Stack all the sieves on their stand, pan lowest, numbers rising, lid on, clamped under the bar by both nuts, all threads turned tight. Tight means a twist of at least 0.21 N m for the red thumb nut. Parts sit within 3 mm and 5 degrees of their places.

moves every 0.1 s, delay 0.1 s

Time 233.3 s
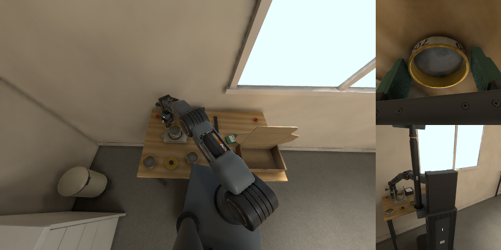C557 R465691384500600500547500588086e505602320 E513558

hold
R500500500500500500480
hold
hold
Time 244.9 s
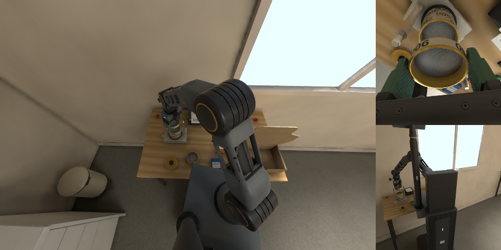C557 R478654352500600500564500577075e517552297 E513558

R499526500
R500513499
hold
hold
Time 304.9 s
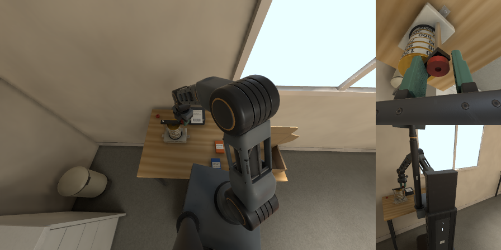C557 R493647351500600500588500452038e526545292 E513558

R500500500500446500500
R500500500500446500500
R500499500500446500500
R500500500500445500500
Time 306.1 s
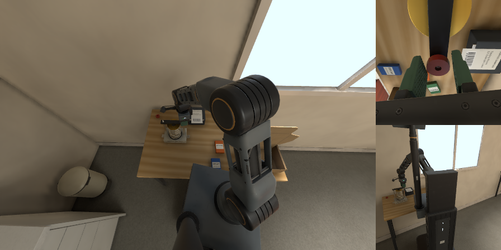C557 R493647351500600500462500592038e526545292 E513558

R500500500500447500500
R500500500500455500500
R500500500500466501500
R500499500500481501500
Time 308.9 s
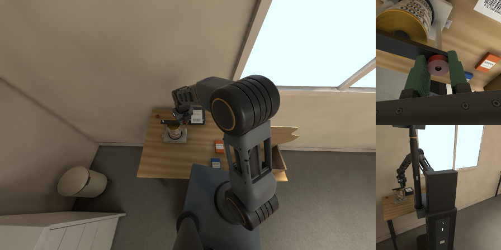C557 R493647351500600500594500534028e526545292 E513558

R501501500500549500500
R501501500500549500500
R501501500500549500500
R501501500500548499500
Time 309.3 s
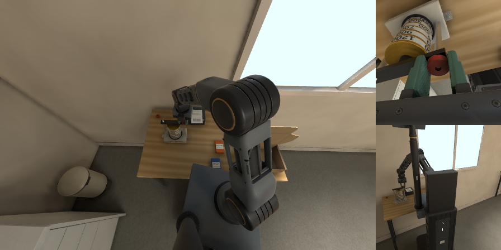C557 R493647351500600500593500462028e526545292 E513558

R501501500499541499500
R501500500499533500500
R501500500500529499500
R501500500500528499500
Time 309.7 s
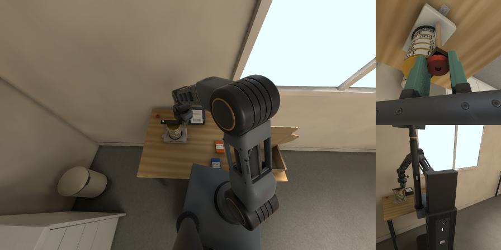C557 R493647351500600500560500420028e526545292 E513558

R501500500500528499500
R501500500500528500500
R501500500500529500500
R500500500500492500500
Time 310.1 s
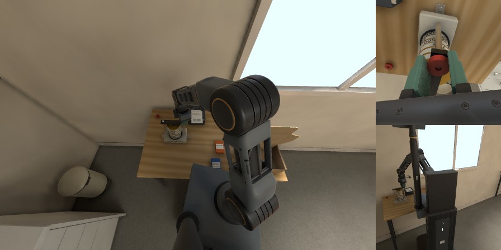C557 R493647351500600500522500403029e526545292 E513558

hold
hold
hold
hold
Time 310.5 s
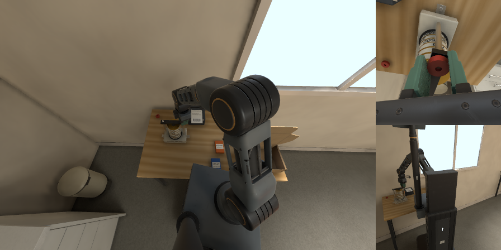C557 R493647351500600500538501408028e525545292 E513558

R500500500500512500500
R500500500500524500500
R500500500500527500500
R500500500500524500513
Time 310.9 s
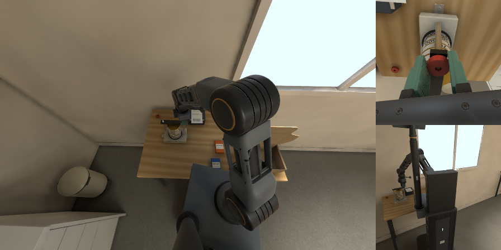C557 R493647351500600501514501401029e526545292 E513558

R501500500499515500500
hold
R500500500500502500500
hold
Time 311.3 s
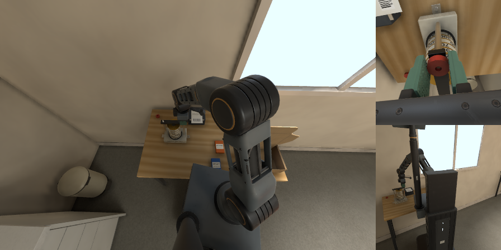C557 R493647351500600500500500400036e525545292 E513558

hold
hold
hold
hold
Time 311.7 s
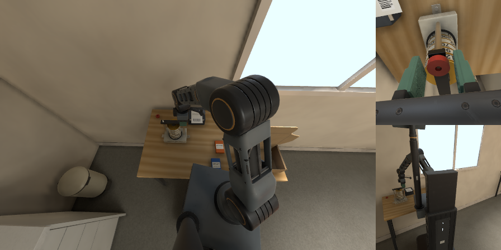C557 R493647351500600500500500400042e525545292 E513558

R500492500
R500482500
R500474500
R500471500
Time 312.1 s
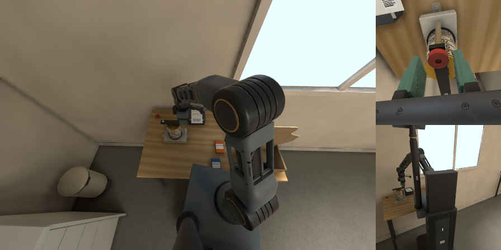C557 R492638351500600500500500400042e527543289 E513558

R500474500
R501481499
R500491500
R500497501
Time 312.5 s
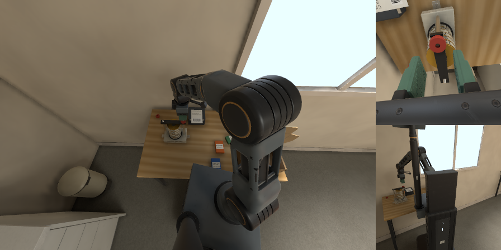C557 R493632351500600500500500400042e529541286 E513558

R500500500
hold
B500500501
B501500507
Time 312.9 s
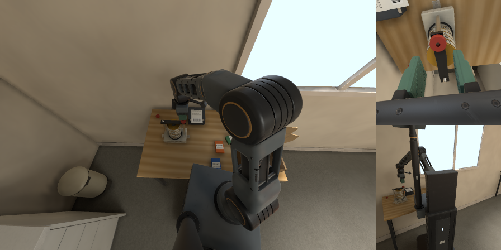C557 R493632351500600500500500400042e529541286 E513558

B504500518
B507500532
R499500500 B510500545
B512501556
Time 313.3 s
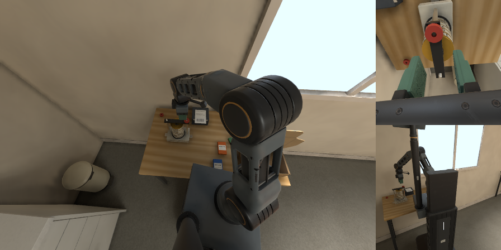C557 R492632351500600500500500400042e529541286 E513558

B514501564
B515501569
R500500500 B516501573
B517501577
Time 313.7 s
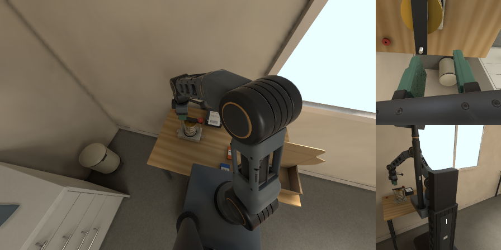C557 R492632351500600500500500400042e529541286 E513558

B517501577
B516501574
B515501569
B513501561
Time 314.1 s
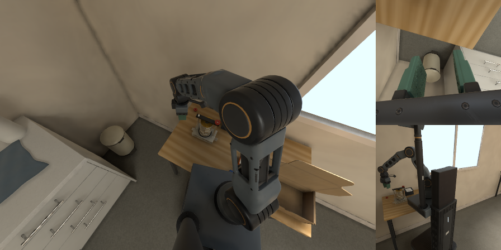C557 R492632351500600500500500400042e529541286 E513558

B511501552
B509501541
B507501529
B504500515
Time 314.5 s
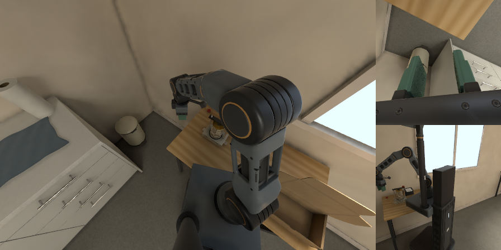C557 R492632351500600500500500400042e529541286 E513558

R502500501
hold
R500500500
hold
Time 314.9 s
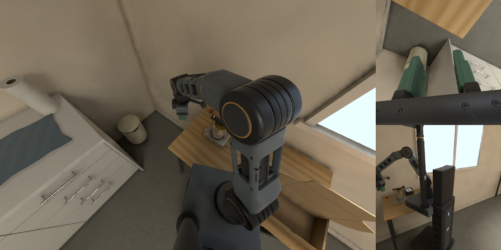C557 R493632351500600500500500400042e529541286 E513558

hold
hold
R507503507500499500500
R515506515500496500510
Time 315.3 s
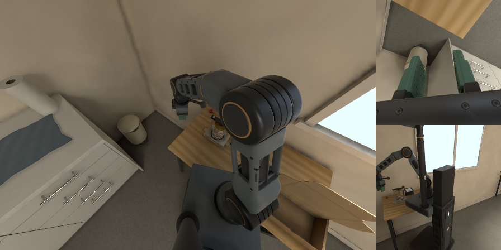C557 R494632352500600500501500400042e529541287 E513558

R523510524500488500500
R529514530500480500500
R532516534500473500500
R533517535500467500500
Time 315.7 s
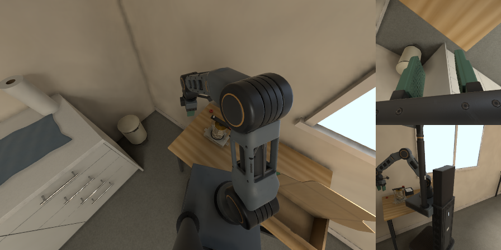C557 R505638364500600500528500404052e531546296 E513558

R533518535501462500500
R533520534501460500500
R532521533500458500500
R530522532500457500500
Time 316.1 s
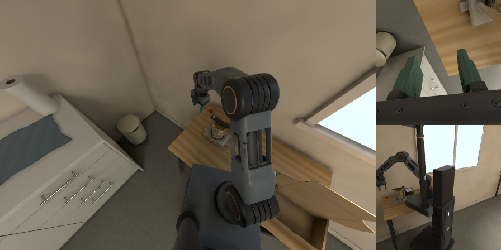C557 R520646379500600500577500436052e535554307 E513558

R529523531501457500500
R529525531501458500500
R529527530500458500500
R528530529500459500500
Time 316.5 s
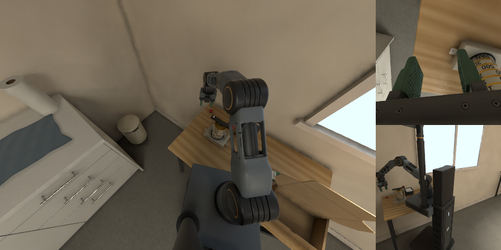C557 R533657393500600500600500495052e540567319 E513558

R526534527501462501500
R523537525501465501500
R519540521501470500500
R514540515500477499500
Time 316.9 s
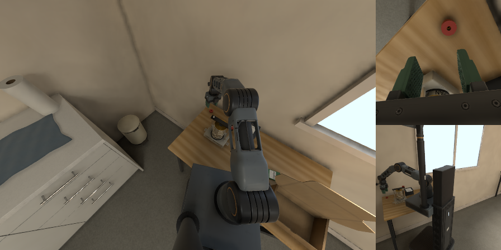C557 R543673403499600500589501545052e545585328 E513558

R508533509500486499500
R502524504501494500500
R500512501
hold
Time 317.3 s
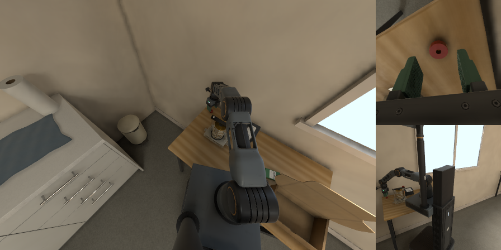C557 R545684406500600500583500557052e546595331 E513558

hold
hold
hold
R500506500
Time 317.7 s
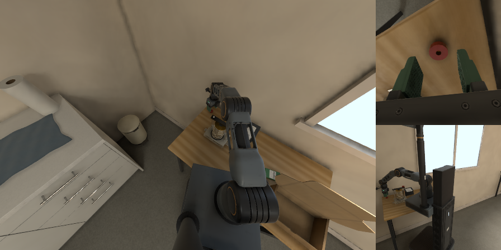C557 R545684406500600500583500556052e546595331 E513558

R500512500
R500515500
R500514500500500500488
R500512500
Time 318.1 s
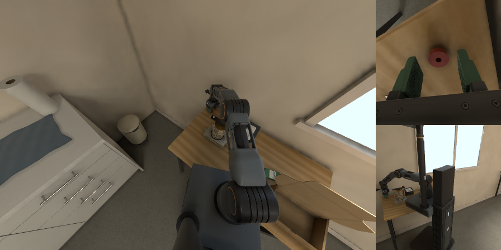C557 R545690406500600500583500556052e546599331 E513558

R500511500
R500506500
hold
R500500500
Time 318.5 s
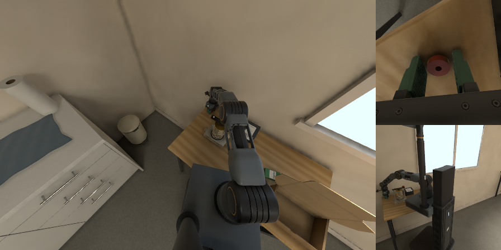C557 R545693406500600500583500556040e546601332 E513558

hold
hold
hold
R500500500500500500481
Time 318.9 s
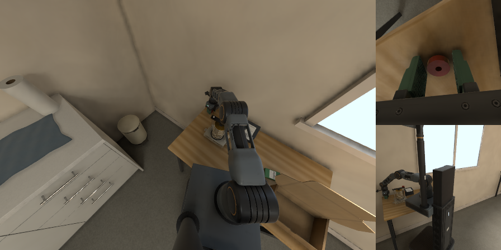C557 R545693406500600500583500556040e546601332 E513558

hold
hold
hold
hold
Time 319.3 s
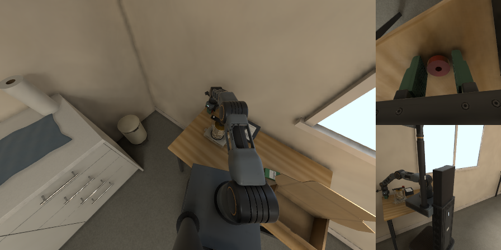C557 R545693406500600500583500556029e546601332 E513558

hold
hold
hold
R500499500500500500490
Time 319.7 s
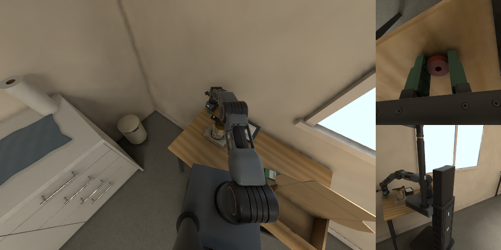C557 R545693406500600500583500556028e546601332 E513558

hold
hold
hold
hold
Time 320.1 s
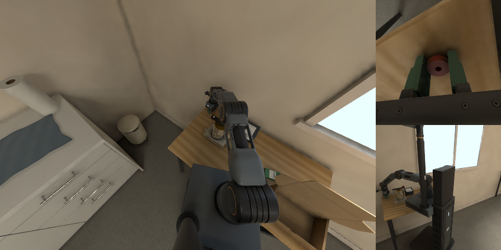C557 R545693406500600500583500556028e546601332 E513558

hold
hold
R500489499
R500477497500498500500
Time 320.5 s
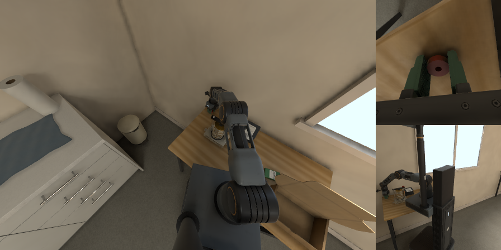C557 R545691406500600500583500556028e546600331 E513558

R499464492500488500500
R498456486499476500500
R496453480499466500500
R496455476500459500500
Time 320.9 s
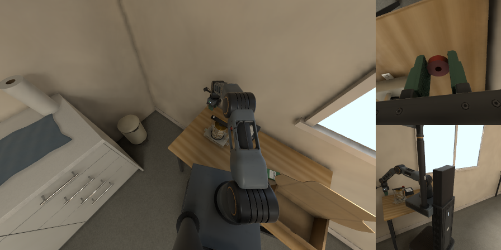C557 R544673400500600500561500580028e545581327 E513558

R496459475500456500500
R495463474499456500500
R495466474499455500500
R495467474499455501500
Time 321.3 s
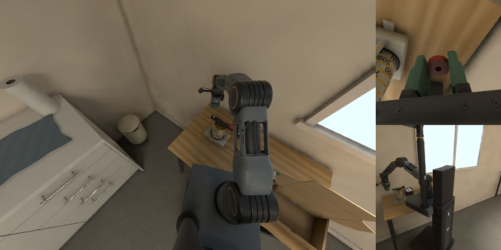C557 R542655388500600500490500599028e545563316 E513558

R495467472500455501500
R495468471500456500500
R494468467500456500500
R494469464499457500500
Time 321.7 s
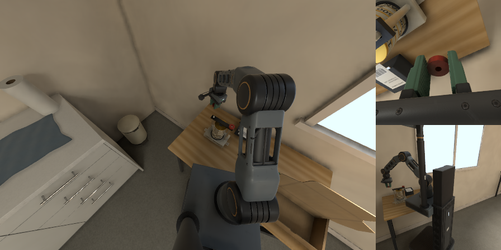C557 R540642376500600501437499577028e544549303 E513558

R493475460499461500500
R493485459499468500500
R495501471500480500500
R497513486500492500500
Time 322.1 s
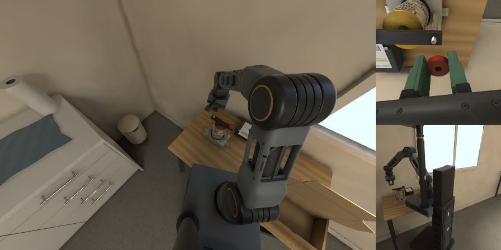C557 R537636361500600501409500540028e544540290 E513558

R499512496499498500500
hold
R500500500
hold
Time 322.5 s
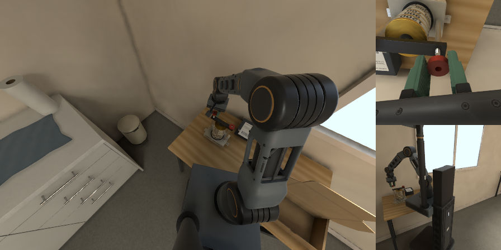C557 R537639360500600500408500539028e543541290 E513558

hold
hold
R501501500
R502503501
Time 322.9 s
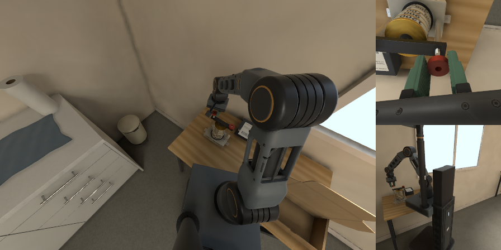C557 R537639360500600500408500539028e543541290 E513558

R502505501
R501506500
R500506500500501500500
R500505500500505500500
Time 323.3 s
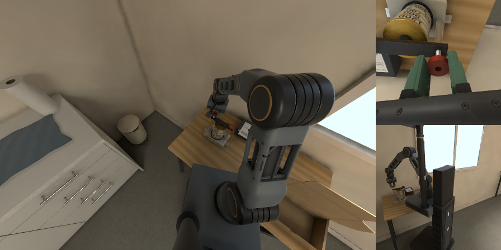C557 R537642360500600500408500539028e543542292 E513558

R500505500500510500500
R500506500500515500500
R500506500500518500500
R500504500500518500500
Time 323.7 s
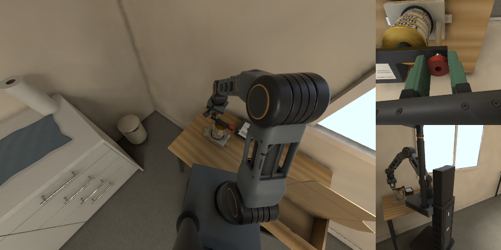C557 R537644360500600500418500557028e543542293 E513558

R500503500500519500500
R500503500500519500500
R500503500500519500500
R500503500500519500500
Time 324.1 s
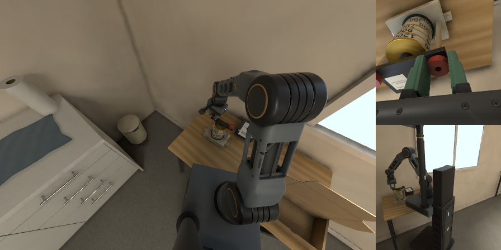C557 R537646360500600500438500578028e543543294 E513558

R500502500500516500500
R500501500500508500500
hold
hold
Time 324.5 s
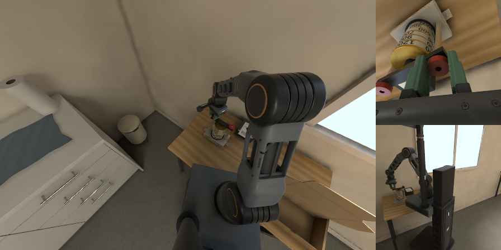C557 R537646360500600500450500587028e543543294 E513558

R500501500500513500500
R500500500500527500500
R500500500500539500500
R500500500500548500500
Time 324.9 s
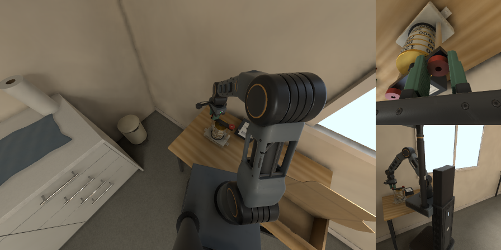C557 R537646360500600500484500599028e543543294 E513558

R500500500500552499500
R500500500499552499500
R500500500500552500500
R500500500500553500500
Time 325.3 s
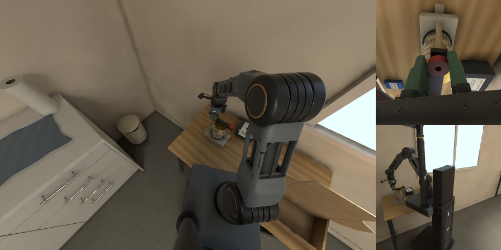C557 R537646360500600500566500575028e543543294 E513558

R500500500499553500500
R500500500500552500500
R500500500499552500500
R500500500499552500500
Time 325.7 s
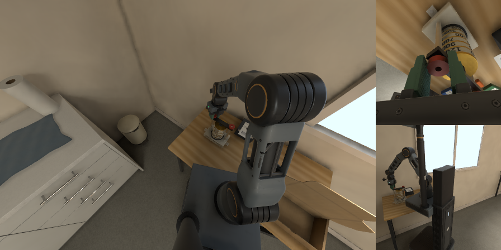C557 R537646360500600500599500516028e543543294 E513558

R500500500500553499500
R500500500500553499500
R500500500499552500500
R500500500499552499500
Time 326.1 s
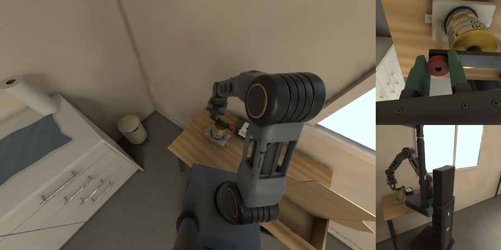C557 R537646360499600500574500433028e543543294 E513558

R500500500499552499500
R500500500500552499500
R500500500499553499500
R500500500499553500500
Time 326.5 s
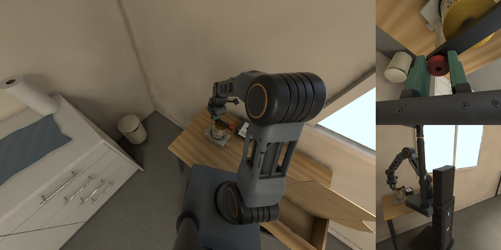C557 R537646360500600500515500401028e543543294 E513558

R500500500499552500500
R500500500499552500500
R500500500499553500500
R500500500499551499500
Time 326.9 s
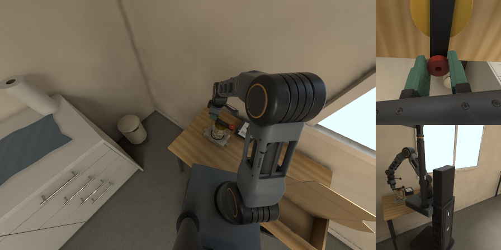C557 R538646360500600500433500426028e543543294 E513558

R500500500499544500500
R500500500500534500510
R500500500500519500500
hold
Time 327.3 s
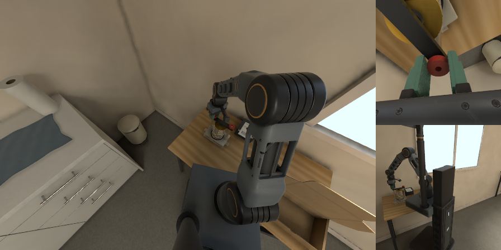C557 R537646360500600500409500459034e543543294 E513558

R500500500500501500500
R500500500500498500500
R500500500500486500500
R500500500500472500500
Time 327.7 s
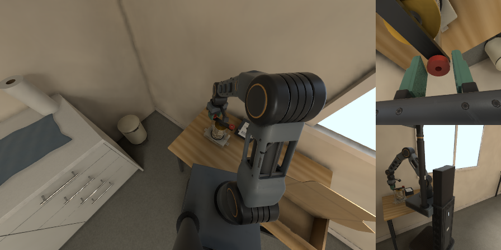C557 R537646360500600500412500452038e543543294 E513558

R500500500500459500500
R500500500500451500500
R500500500500447500500
R500500500500446501500
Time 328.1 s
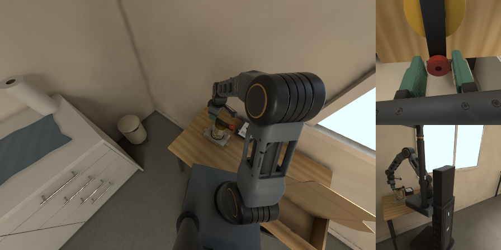C557 R537646360500600500464500407038e543543294 E513558

R500500500500445501500
R500500500500445500500
R500500500500446500500
R500500500500446500500
